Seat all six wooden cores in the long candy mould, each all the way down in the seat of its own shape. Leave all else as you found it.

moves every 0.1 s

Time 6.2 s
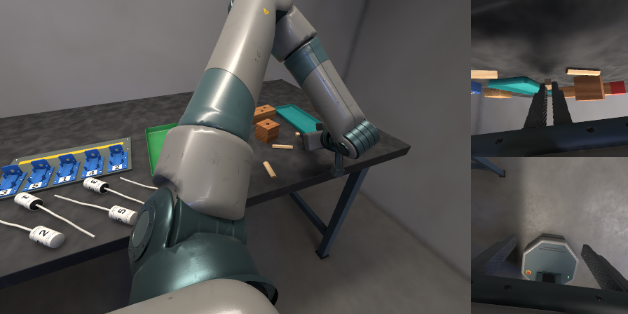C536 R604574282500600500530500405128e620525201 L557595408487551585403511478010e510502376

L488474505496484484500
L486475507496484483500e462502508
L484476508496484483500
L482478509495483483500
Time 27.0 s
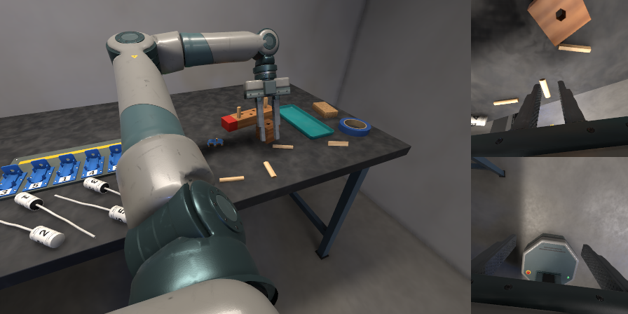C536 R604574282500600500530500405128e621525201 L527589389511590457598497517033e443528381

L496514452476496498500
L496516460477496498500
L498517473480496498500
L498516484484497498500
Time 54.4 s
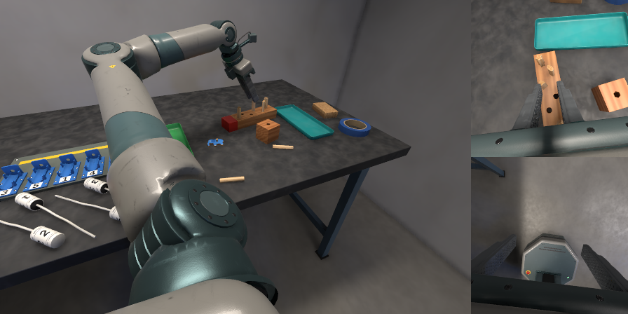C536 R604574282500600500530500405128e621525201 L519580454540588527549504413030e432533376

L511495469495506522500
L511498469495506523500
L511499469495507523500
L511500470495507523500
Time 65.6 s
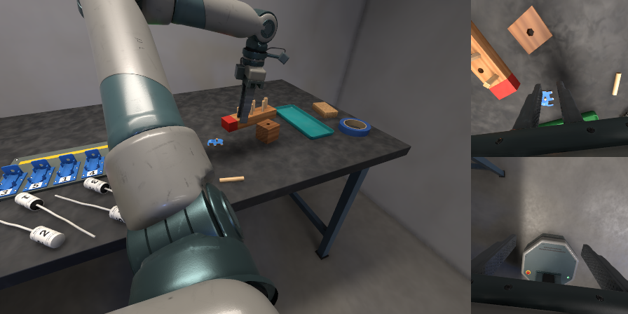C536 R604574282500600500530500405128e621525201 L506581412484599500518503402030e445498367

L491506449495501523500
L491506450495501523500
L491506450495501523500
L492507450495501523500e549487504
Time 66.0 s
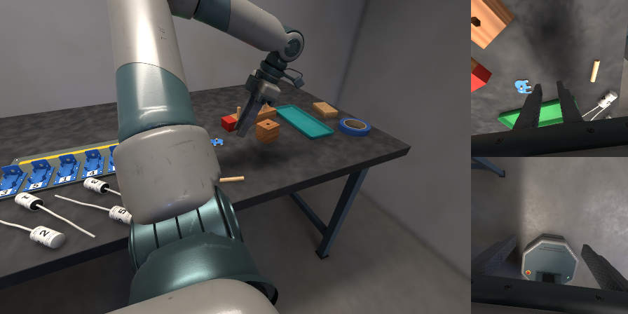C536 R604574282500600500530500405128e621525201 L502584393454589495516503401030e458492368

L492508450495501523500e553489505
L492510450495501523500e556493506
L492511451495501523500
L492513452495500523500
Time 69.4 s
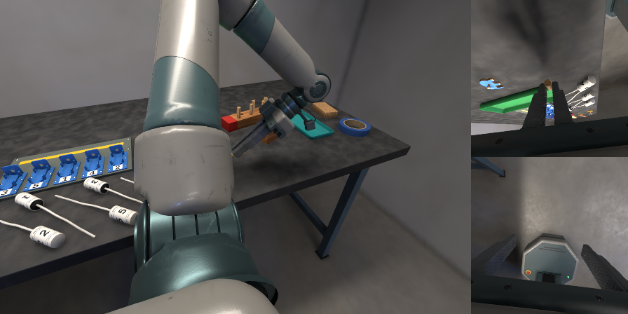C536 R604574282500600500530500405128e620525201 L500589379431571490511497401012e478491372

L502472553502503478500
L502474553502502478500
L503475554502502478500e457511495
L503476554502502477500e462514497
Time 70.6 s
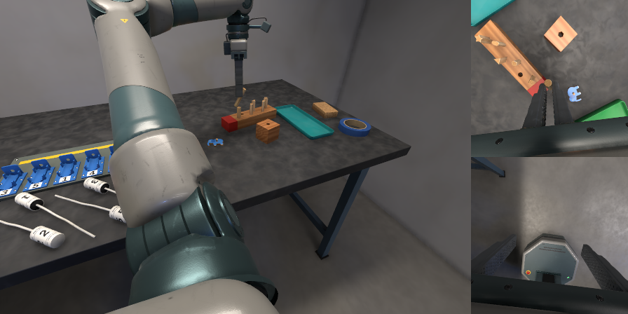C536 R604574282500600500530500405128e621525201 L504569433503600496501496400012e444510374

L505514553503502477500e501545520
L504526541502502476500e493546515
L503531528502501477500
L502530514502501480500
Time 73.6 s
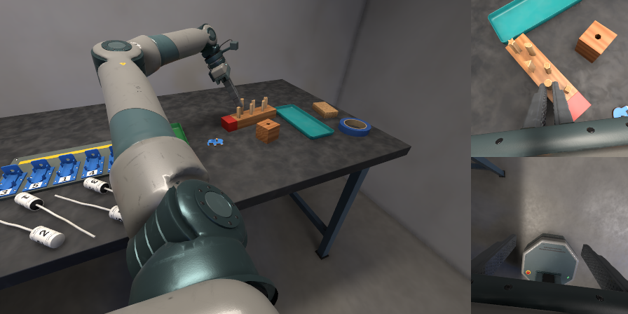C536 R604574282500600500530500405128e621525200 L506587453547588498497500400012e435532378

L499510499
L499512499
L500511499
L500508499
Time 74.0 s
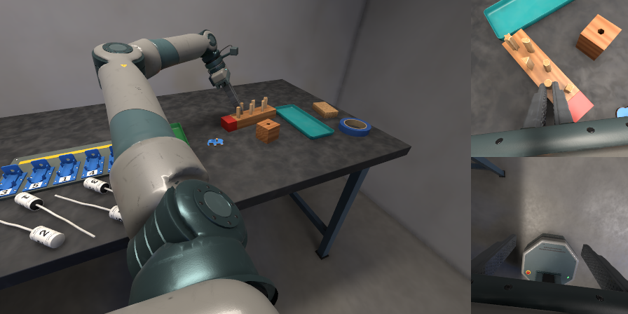C536 R604574282500600500530500405128e621525200 L506592453547588498497500400012e435533378

hold
hold
hold
hold
L499501499500500500510
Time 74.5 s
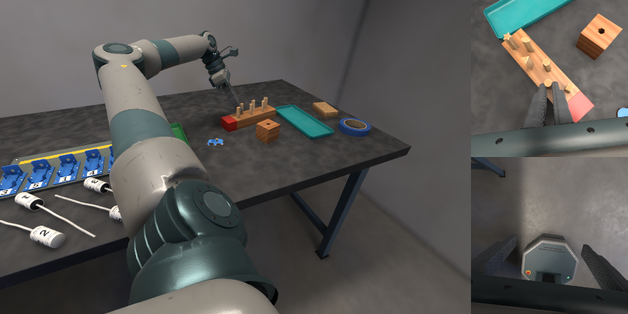C536 R604574282500600500530500405128e621525201 L506592453547588498497500400012e435533378

L500501499500500500508
hold
L500498498
L498491498
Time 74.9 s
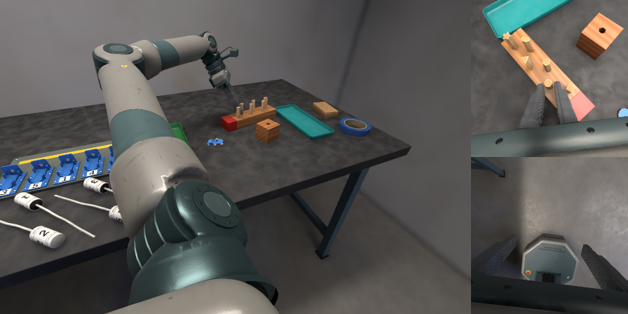C536 R604574282500600500530500405128e621525200 L506592453547588498497500400020e435533378

L496481498
L493469499
L491462499
L490457499
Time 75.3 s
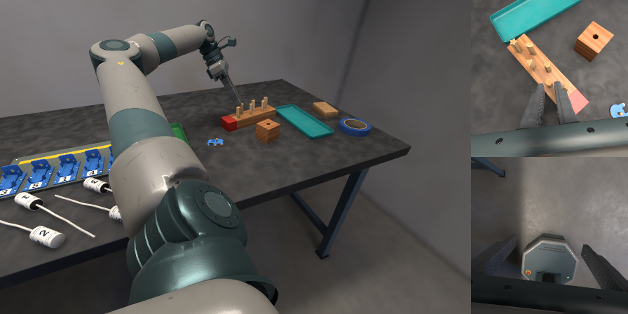C536 R604574282500600500530500405128e621525200 L504584453547588498497500400020e434531378

L488456499e507488501
L487457499500501500540e508487501
L487457499e509486500
L487458499
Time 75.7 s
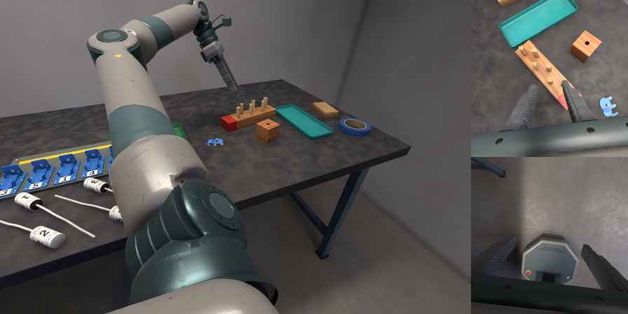C536 R604574282500600500530500405128e621525200 L500568453547588498496500400060e436527377

L487459499500500500500
L488464499
L490470499
L493480498
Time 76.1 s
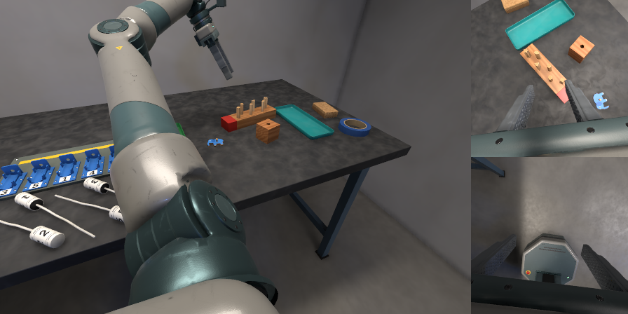C536 R604574282500600500530500405128e621525201 L496557453547588498496500400060e439522377

L496489498
L498495498
hold
hold
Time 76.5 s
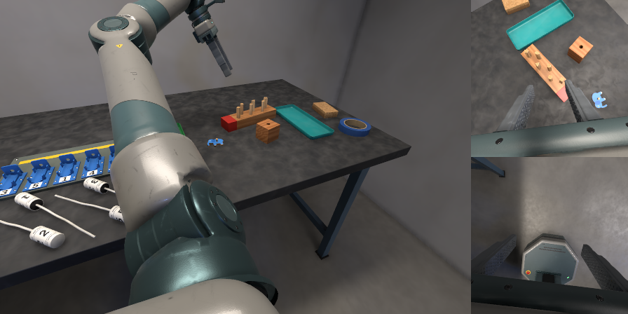C536 R604574282500600500530500405128e621525200 L495555453547588498496500400060e439521377

hold
hold
hold
hold
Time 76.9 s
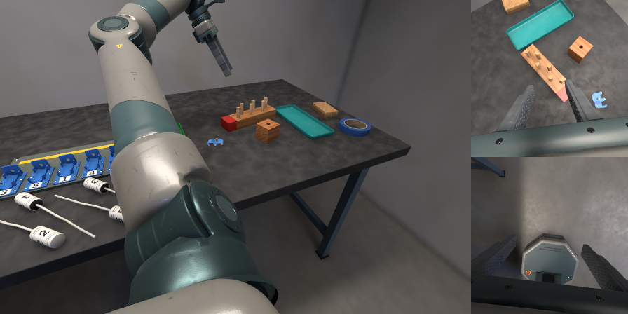C536 R604574282500600500530500405128e621525200 L495555453547588498496500400060e439521377

hold
hold
hold
hold
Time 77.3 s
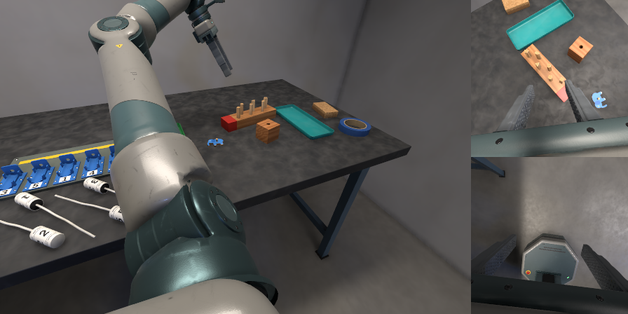C536 R604574282500600500530500405128e621525200 L495555453547588498496500400060e439521377

done
